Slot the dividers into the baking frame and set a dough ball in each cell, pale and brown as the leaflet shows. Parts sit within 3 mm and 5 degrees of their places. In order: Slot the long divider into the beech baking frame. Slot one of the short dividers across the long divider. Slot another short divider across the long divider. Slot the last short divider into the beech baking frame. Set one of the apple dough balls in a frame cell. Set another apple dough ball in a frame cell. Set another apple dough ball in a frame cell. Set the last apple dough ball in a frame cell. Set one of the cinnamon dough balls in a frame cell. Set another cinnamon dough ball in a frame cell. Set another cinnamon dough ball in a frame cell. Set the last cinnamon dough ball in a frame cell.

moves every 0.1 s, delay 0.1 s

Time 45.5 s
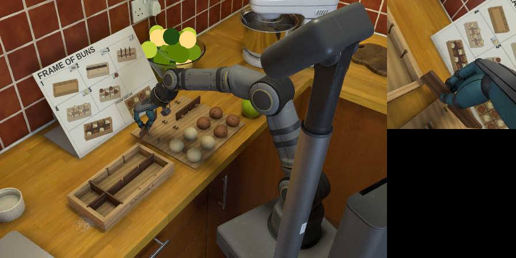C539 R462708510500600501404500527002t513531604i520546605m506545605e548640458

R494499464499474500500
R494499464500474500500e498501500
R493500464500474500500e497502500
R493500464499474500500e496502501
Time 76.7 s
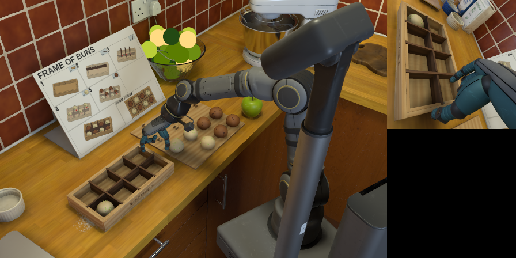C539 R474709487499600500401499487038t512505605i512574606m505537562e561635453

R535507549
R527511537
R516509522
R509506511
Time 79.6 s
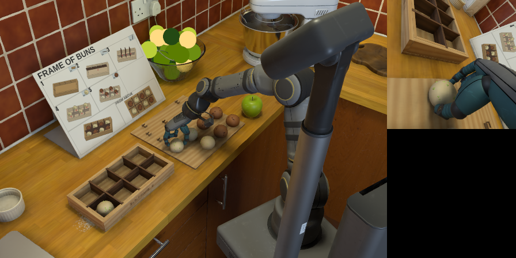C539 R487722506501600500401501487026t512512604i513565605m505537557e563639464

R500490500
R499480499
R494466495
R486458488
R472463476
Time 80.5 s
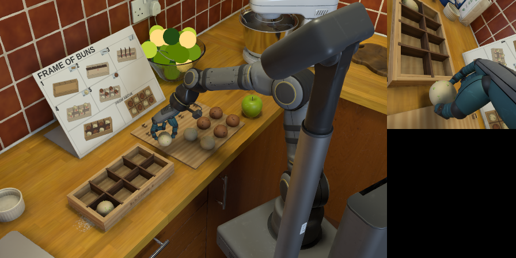C539 R476708496501600500401501487025t512513604i513564605m505537557e560636458

R443499451
R443499451
R443499451
R444500451
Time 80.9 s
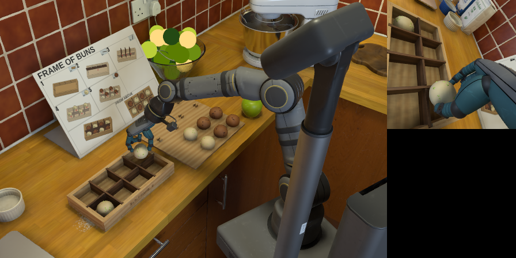C539 R459708482501600500401501487025t513513604i513564606m505537556e552638457

R447502453
R456506461
R468510471
R481509483
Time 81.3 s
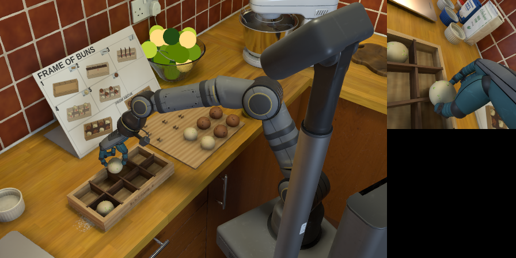C539 R442708467501600500401501487024t513513604i513564606m505537556e541643456

hold
hold
R500500500500500501500
hold
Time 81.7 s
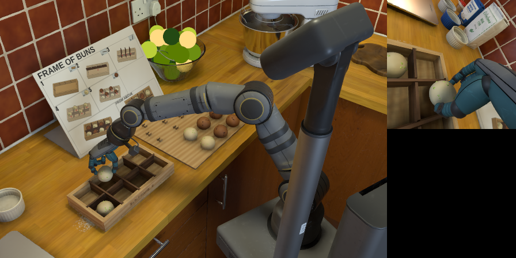C539 R437711463501600500401501488024t513513604i513563606m505537556e538645455

hold
R501507501
R501515500499500501500
R501523500
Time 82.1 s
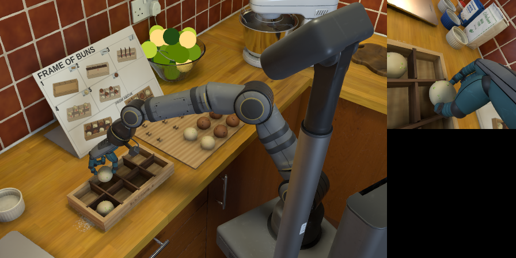C539 R437711463500600500401500488024t513513604i513563606m505537556e538645455

R501525500
R501522501
R501518501t500503500i501497500
R501512501t500501500i500499500
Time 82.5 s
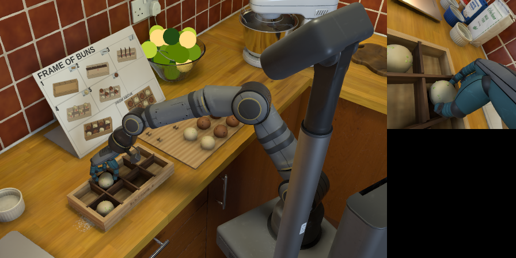C539 R437718462499600499401499488024t513513604i513563606m505537556e536646457

Rt500499500i500501500
Rt500499500i500501500
Rt500498500i500502500
R501500501t500497500i500503500
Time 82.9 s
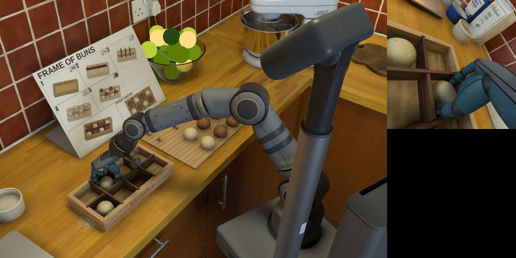C539 R437721462499600499401499488026t513512604i513564606m505537556e536647457

Rt500497500i500503500
hold
Rt501500500i500502500m500500503
Rt500501500m500500504
Rm500500505
hold
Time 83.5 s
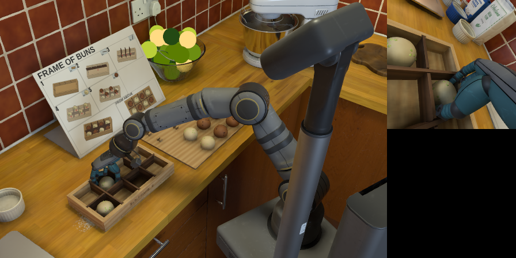C539 R437722463499600500401499488030t513510604i513569606m505537558e536647457

Rm500500502
hold
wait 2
R501487500t500497500i500503500
R503475502t500495500i500505500
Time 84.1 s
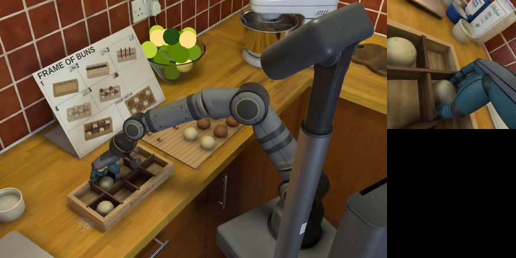C539 R437722463499600500401499488030t513510604i513569606m505536562e536647457

R513464508
R526461517
R542470526
R553482532
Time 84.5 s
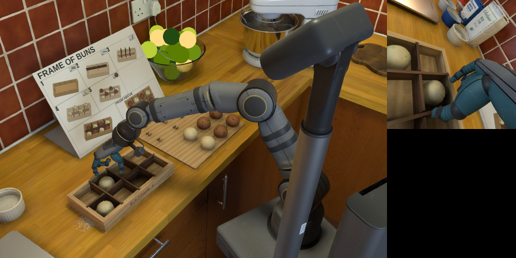C539 R441712465499600500401499488037t513506604i513573606m505537562e540644456

R559492536500500499500
R561497538
R562499538
R563500538
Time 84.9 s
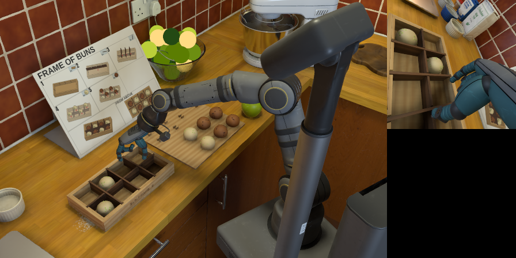C539 R458709476499600500401499488037t513505604i513574606m505537562e552638456

R563501538
R563501538
R562500539
R562500539
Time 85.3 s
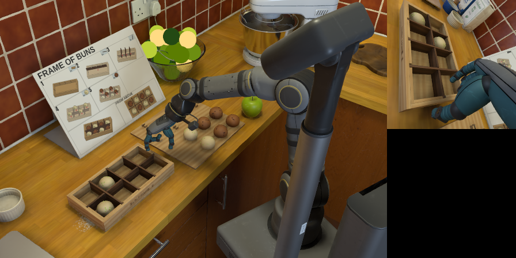C539 R477709488500600500401500488037t513505604i513574606m505537562e562634452

R562500539
R562500538
R562501538
R559503536
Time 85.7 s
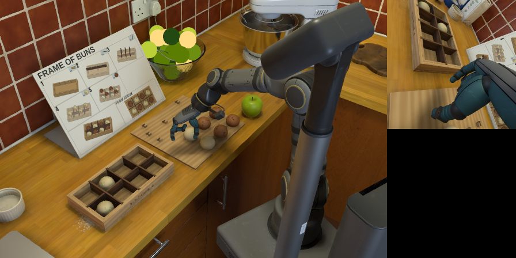C539 R496709499500600500401500488037t513505604i513574606m505537562e566633449

R549507530
R536510522
R522510513
hold
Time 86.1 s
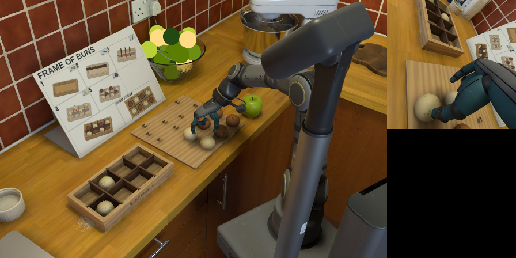C539 R511711508500600500401500488037t513505604i513574606m505537562e569633451

hold
hold
hold
hold
R500510501
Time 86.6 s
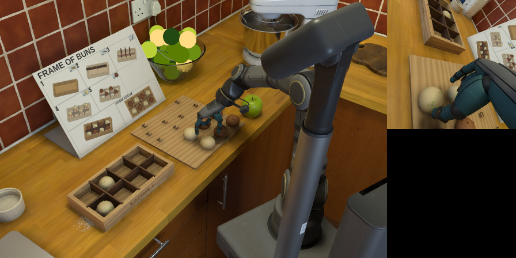C539 R512712509500600500401500488037t513505604i513574606m505537562e570633452

R500519501501500500500t500503500
R501527501t500506500i500497500
R501528501
R501521500t500505500
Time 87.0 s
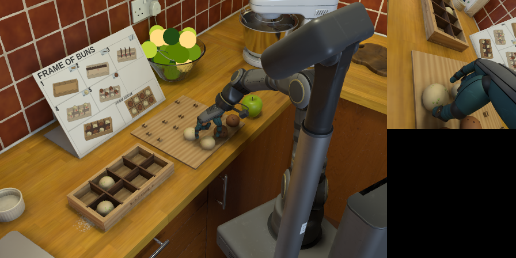C539 R512717510500600500401500488033t513509604i513572606m505537562e570634454

Rt500504500i500497500
Ri500497500
Rt500503500i500497500
Rt500498500i500496500
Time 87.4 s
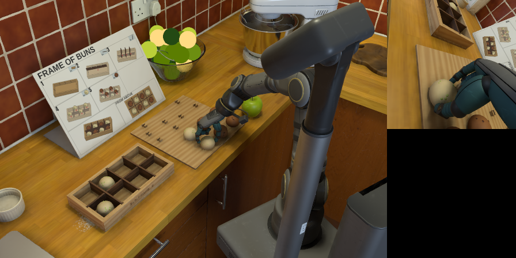C539 R513722509500600501401500488027t513513605i513569606m505537562e570635456

Rt500499500i500500499
R500498501t500504499i500497499m500500499
R500490501m500500498
R499480500t500506500i500496500m500500497
R493466494i500495500
R484458487t500504500m500500497
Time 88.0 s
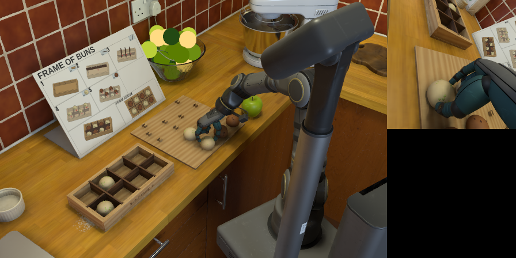C539 R512720509500600500401500488023t513516604i513566605m505537560e570634455

R469464474t500504500i500496500
R464477470t500503500i500497500m500500504
R472490476t500503500i500496500
Rt500503500i500496500
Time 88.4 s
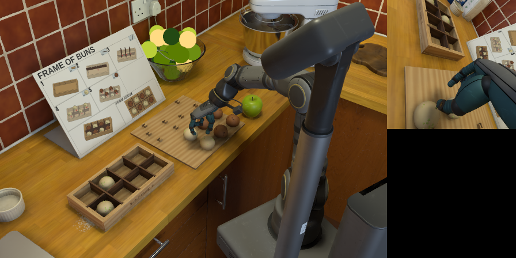C539 R505709504500600501401500488016t513520604i513561605m505536558e568632447

Rt500503500
Rt500503500i500496500
Rt500503500i500496500
Rt500503500i500496500
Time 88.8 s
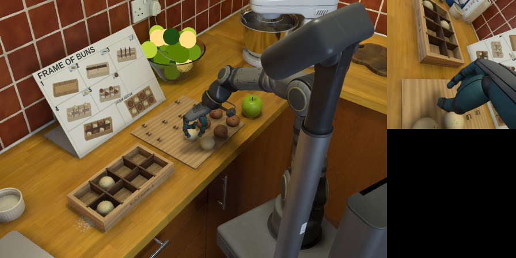C539 R502708500500600501401500488011t513523604i513557605m505536562e567632446

Rt500503500i500496500
Rt499504500i500496500
Ri500496500
Rt500504500i501496500
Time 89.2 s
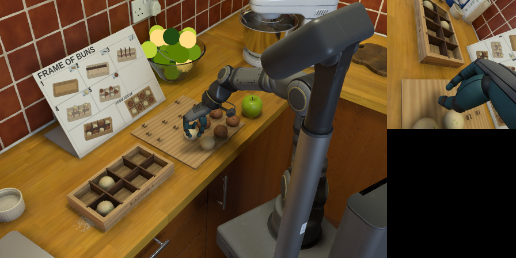C539 R502708500500600501401500488005t513527604i513553605m505537562e567632446

Rt500504500i500496500
Rt500504500i500496500
Rt500504500i500496500
hold
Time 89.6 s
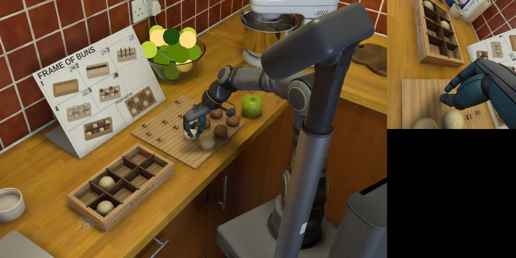C539 R502708500500600501401500488000t513531604i513548605m505537562e567632446

R504501504t500492500i499508500
R510503509t500485500i499514500
R518507515t500481500i499519500
R525510521t500480500i500519500
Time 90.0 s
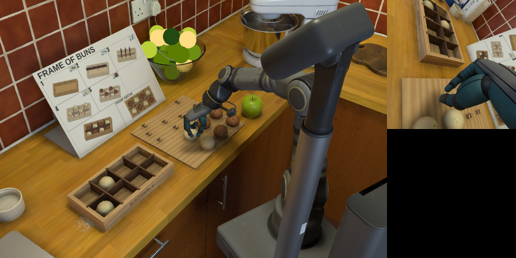C539 R503708501500600501401500488005t513527605i513552605m505537563e568632446

R526510522t500484500i500516500
R524509520
R517506514
Ri500501500
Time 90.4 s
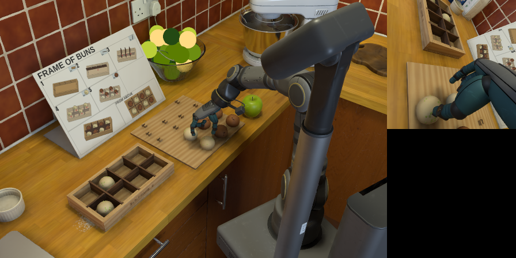C539 R510711507500600500401500488035t513507605i513572606m505537563e569633450

hold
hold
R501500501
hold
hold
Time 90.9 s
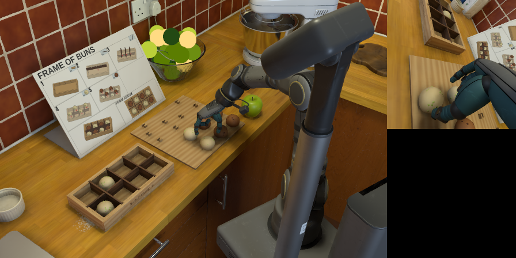C539 R512712509500600501401500488038t513505605i513574606m505537563e569633451

R500506501499500500500
R500516501
R500524501t500505500i500496500
R500529501
R500524501i500496500
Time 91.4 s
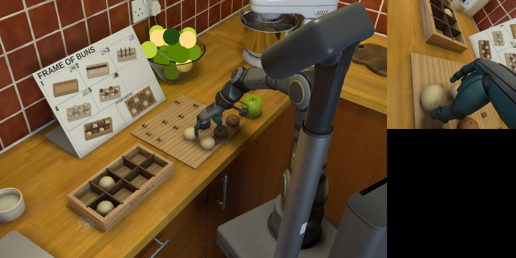C539 R512716509500600500401500488037t513506605i513573606m505537563e569634453

Rt500504500i500496500
R500507500t500504500i500496500
Ri500495500
Rt500504500i500495500
